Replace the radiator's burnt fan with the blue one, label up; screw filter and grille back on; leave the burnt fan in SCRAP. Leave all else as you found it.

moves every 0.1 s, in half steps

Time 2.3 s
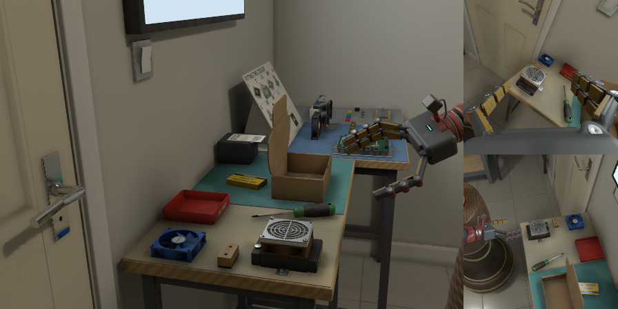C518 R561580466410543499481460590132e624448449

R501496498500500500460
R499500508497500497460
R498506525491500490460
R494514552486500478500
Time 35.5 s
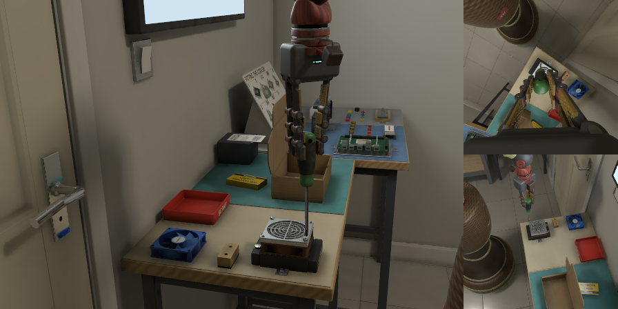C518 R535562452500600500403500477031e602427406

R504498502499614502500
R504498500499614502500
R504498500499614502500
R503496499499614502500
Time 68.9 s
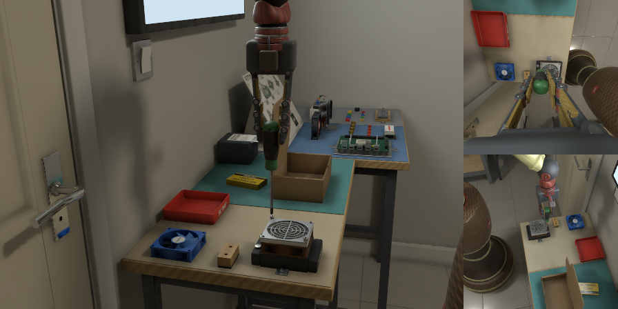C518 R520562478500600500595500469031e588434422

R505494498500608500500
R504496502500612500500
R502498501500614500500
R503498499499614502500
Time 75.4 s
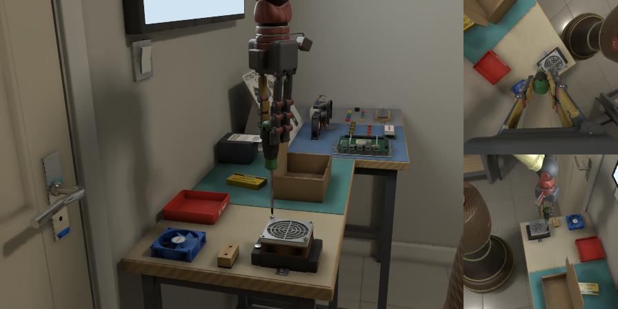C518 R521562478500600500551500414031e588434422

R503496499500614500500
R503496499500612500500
R504496500499612502500
R503498499499614502500
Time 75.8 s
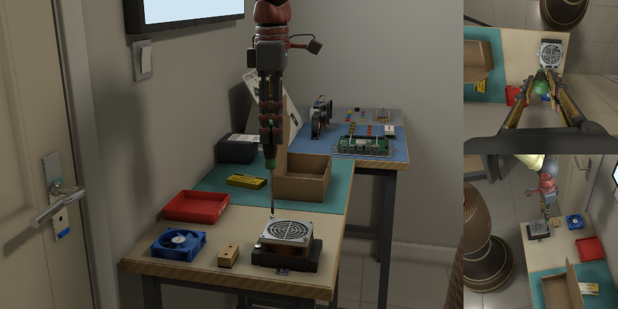C518 R521562478500600500471500404031e588434422

R503498499499614502500
R503496499500614500500
R503496499500614500500
R501496498499614502500
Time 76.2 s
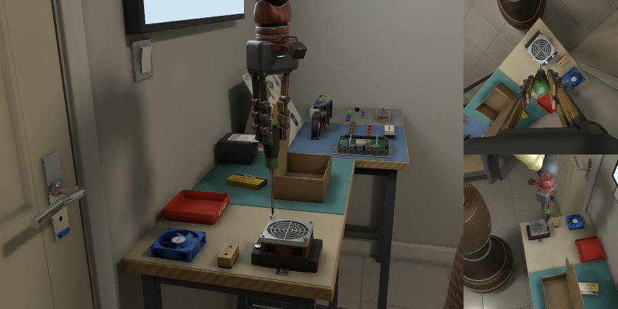C518 R521562477501600500409501458031e588434422

R503498499499614502500
R503498499499612502500
R503498499499612502500
R501496498499614502500
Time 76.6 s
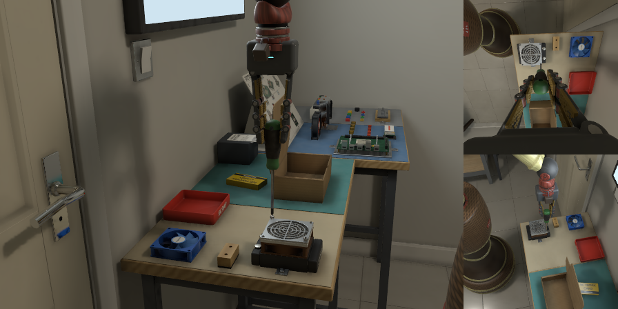C518 R521563477500600500408500538031e588434422

R503496499500614500500
R502496501500614500500
R500498500499614502500
R500498500499614502500
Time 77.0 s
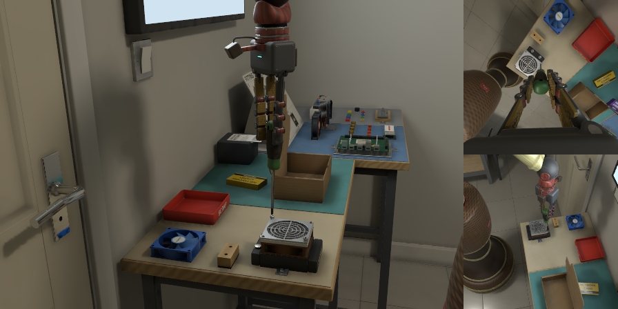C518 R520563477500600500467500594031e588434422

R503496499500612500500
R502498501500606500500
R502506501500568500500
R503512499500518500500
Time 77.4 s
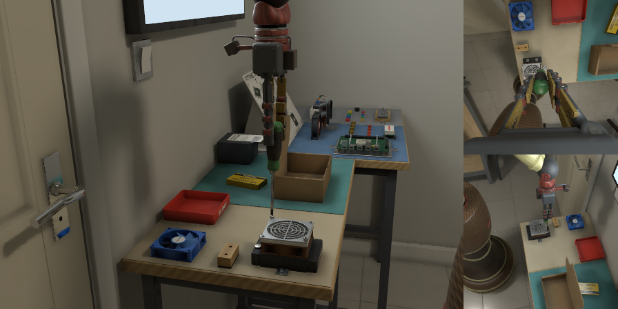C518 R520563477500600500536500593031e587434422

R503508499500458500500
R503506499500410500500
R504506500500388500500
R504504500500386500500
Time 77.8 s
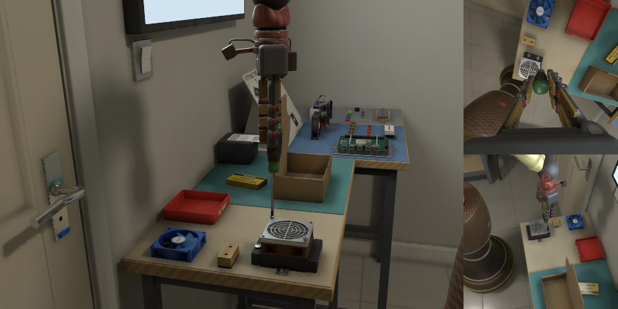C518 R520564477501600500485500599031e587435422

R505504498500386500500
R505504498500384500500
R505504498500384500500
R504504500500384500500
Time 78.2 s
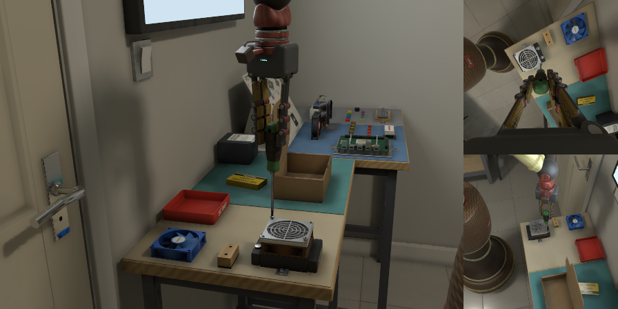C518 R521564477500600500417500556031e587435422

R504504500500384500500
R503504499500384500500
R503504499500384500500
R504504500500384500500
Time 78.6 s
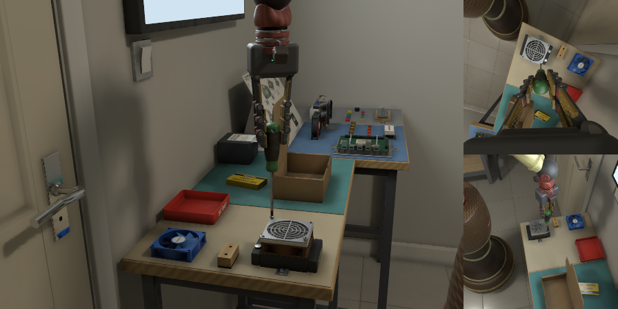C518 R521564477500600500403500475031e587435422

R504504500500384500500
R504504500500384500500
R503504499501384498500
R503504499501386498500
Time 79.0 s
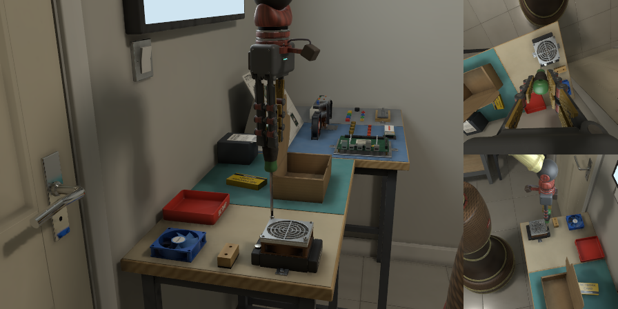C518 R521564478500600500453500412031e587435422

R503504499500386500500
R504504500500384500500
R504504500500384500500
R503504499501384498500
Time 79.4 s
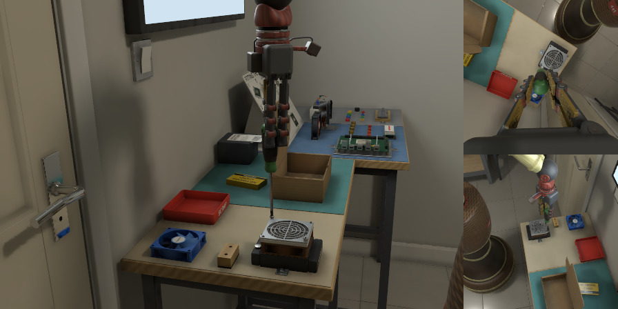C518 R521564478500600500534500406031e587435422

R503504499501384498500
R503504499501384498500
R503504499501384498500
R503500499501392498500
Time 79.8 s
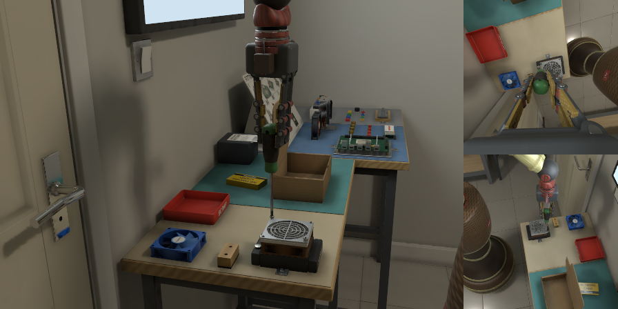C518 R520564478500600500593500462031e587435423

R504472500500430500500
R505442498
R503446497
R503476497
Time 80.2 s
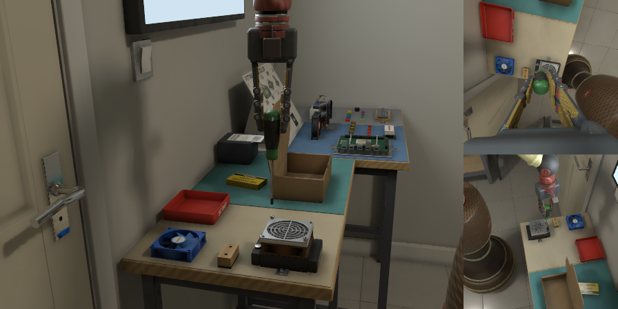C518 R521556478500600500600500492031e590432420

hold
hold
hold
R505490502499510506500
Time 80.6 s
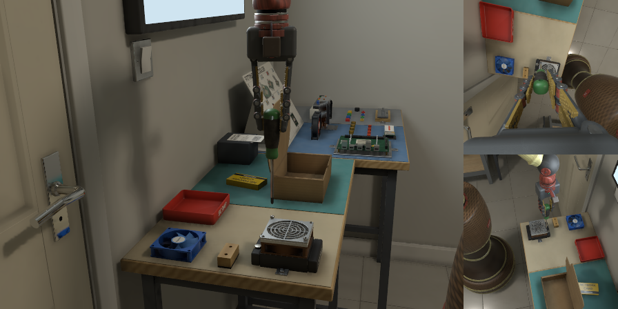C518 R520556478500600500600500492031e590433420

R508484508496522514500
R515490524490540522500
R523504543486556527500
R529522563484570532500
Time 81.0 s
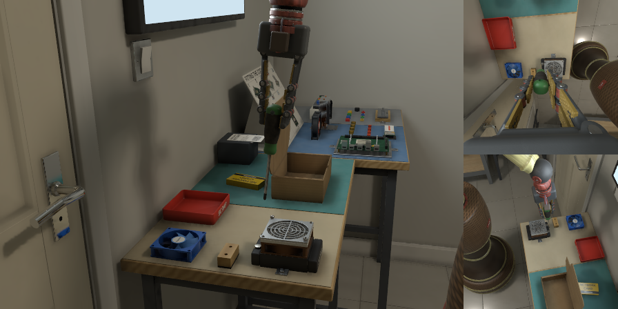C518 R523556482485599495593512465031e595432421

R534534572482576531500
R537538574479578528500
R537538574473576525500e512520558
R535536573469576526500e510526566
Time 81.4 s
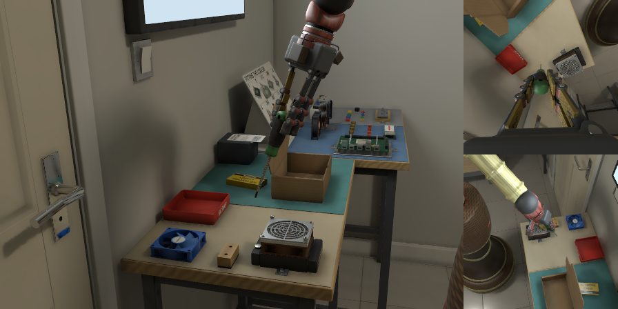C518 R529564498462592495555518418031e599435431

R534538570467574525500e512530567
R530544560470564524500e511536564
R525548546476550520500e505538562
R515558526486530511500
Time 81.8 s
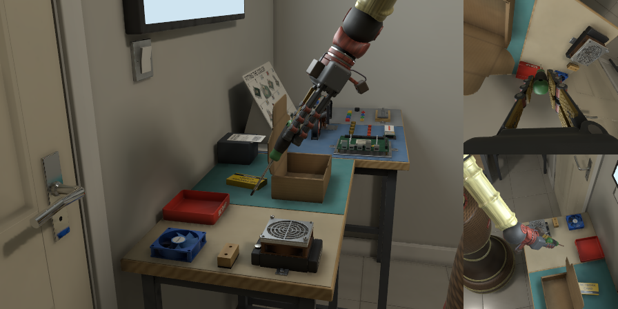C518 R536573512445583497510502400031e602442444

R507566510494514504500
R501564498
R504556495501500498500
R517546497502500490500
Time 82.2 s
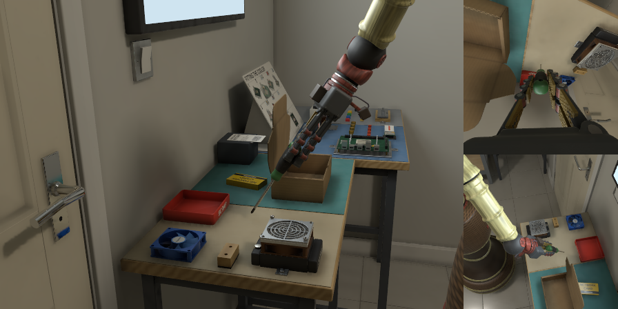C518 R536587513444583498503500400031e600449452

R529542498502500481500
R538544497501500472500
R540550498500500465500
R538554497501500463500
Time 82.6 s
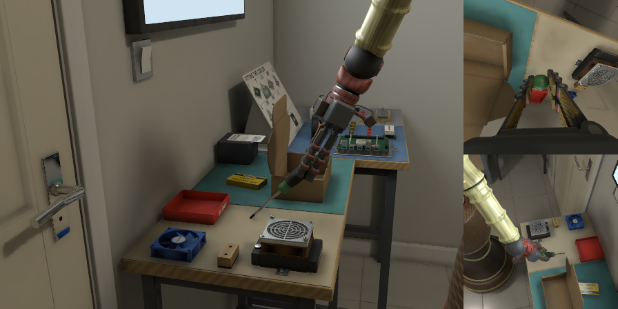C518 R544597514458591498503500400032e598451455

R537556497501500463500
R532560497501500463500
R526560496501500463500
R519560497503500464500
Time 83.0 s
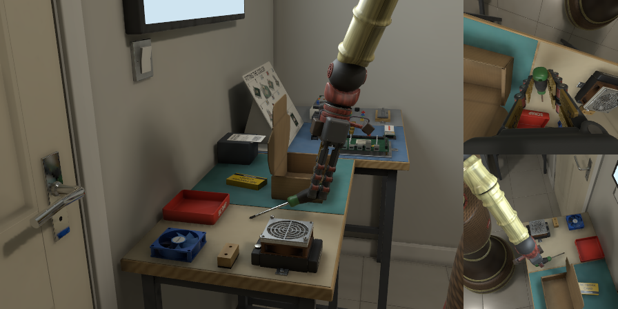C518 R551609514481598498503499400032e590455460

R514556498504500467500
R510542498502500475500
R506526496501500483500
R503510497
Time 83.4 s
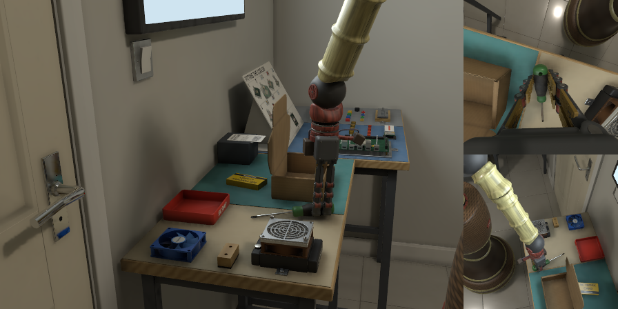C518 R553619514498600500503500400032e583462464

hold
hold
R502502495501500498521
hold
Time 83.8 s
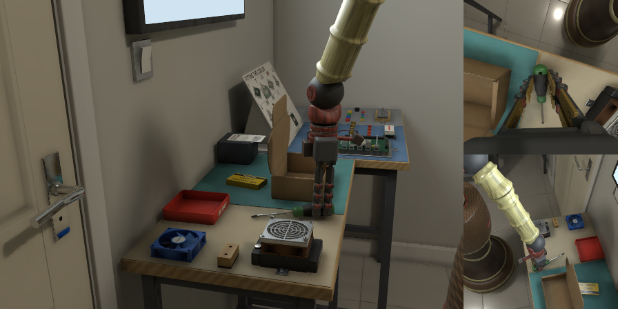C518 R553619514498600500503500400031e582462464

R502502495500500496500
hold
hold
hold
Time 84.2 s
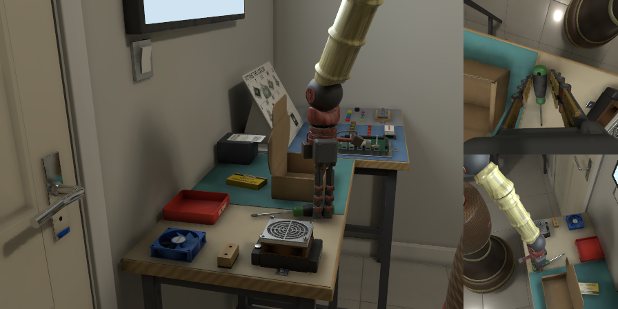C518 R553620514500600500503500400045e582462464

R502494496500500500500
hold
R501496498
hold
hold
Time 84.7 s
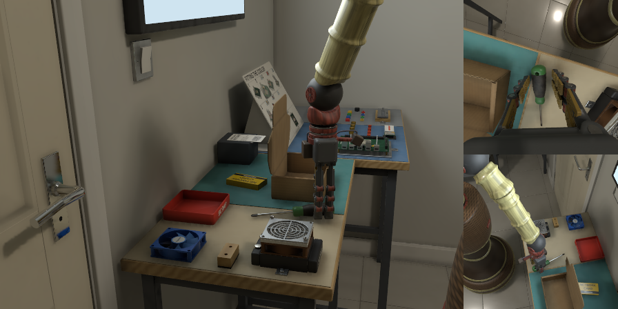C518 R553620514500600500503500400052e582462464

hold
R501490498
R501480498
R501462498
